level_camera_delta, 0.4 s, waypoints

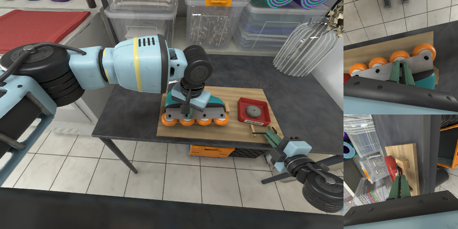R 362 449 231, -2 38 93, 0 93 -38, 4. L 58 406 292, 0 100 0, -87 0 49, 9. Base. Camera 1209, 0 81 58, 100 0 0

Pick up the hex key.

R500501500500499500496 L500499500500607499491 B500500500
